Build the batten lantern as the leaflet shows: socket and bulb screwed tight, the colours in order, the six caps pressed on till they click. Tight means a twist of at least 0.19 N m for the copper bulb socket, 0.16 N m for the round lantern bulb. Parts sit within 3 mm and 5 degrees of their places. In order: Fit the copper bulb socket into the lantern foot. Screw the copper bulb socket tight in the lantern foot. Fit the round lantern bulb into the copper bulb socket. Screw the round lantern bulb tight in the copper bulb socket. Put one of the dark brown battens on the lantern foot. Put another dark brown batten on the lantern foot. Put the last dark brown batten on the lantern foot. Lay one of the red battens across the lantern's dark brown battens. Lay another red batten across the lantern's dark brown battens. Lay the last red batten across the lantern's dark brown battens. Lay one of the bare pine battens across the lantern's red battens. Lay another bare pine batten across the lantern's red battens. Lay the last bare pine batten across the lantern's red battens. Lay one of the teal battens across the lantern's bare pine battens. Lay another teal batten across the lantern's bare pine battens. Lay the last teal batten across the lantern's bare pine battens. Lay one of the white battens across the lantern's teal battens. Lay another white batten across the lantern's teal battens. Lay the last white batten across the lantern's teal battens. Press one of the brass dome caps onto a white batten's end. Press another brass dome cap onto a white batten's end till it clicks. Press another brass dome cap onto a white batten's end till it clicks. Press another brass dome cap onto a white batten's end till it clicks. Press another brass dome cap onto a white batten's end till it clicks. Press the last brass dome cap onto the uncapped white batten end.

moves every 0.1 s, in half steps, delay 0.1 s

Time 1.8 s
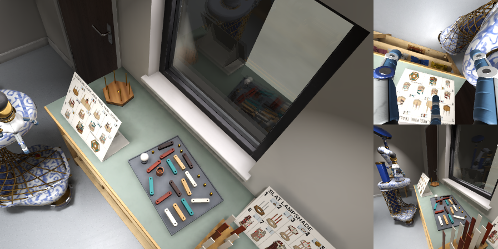C557 R360777389500600500449500586142t500418647i571541647m429541647e284699412

B502490505
B503481509
B504473512
R500500498 B505466515
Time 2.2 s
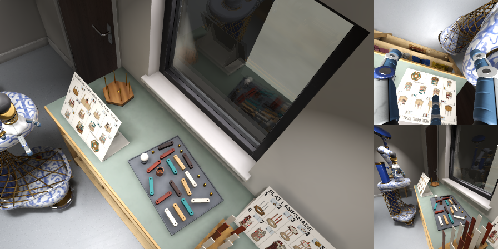C557 R365777386500600499447500585142t500418647i571541647m429541647e287699408

B507460518
B508455521
R502500500 B508451522
B508448523
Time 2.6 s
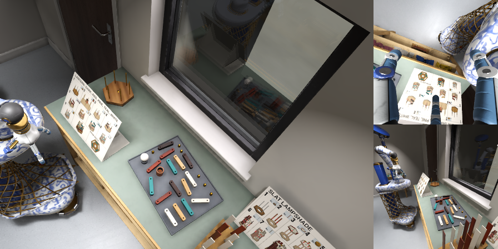C557 R380777377500600499442500582142t500418647i571541647m429541647e300699395

B509447524
B509447524
B509449523
B508452522
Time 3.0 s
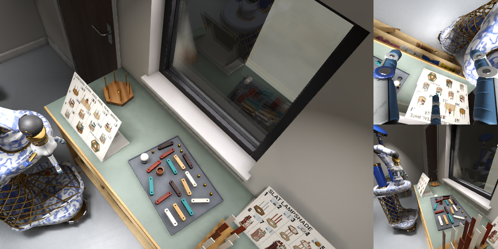C557 R399777365500600500436500577142t500418647i571541647m429541647e318699378

B507456520
B506462517
B505469514
B504476511
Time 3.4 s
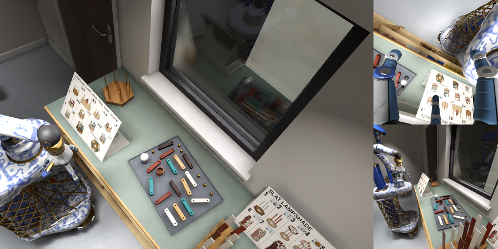C557 R415777358500600500432500573142t500418647i571541647m429541647e334699365

B503484508
B501492504
hold
hold
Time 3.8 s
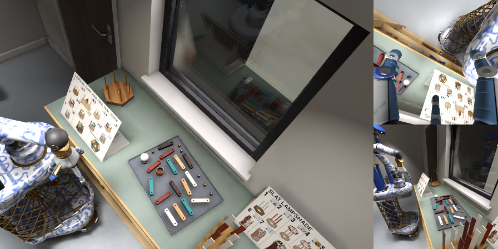C557 R420777356500600500431500572142t500418647i571541647m429541647e340699360

hold
hold
hold
hold
R504496501498500499500
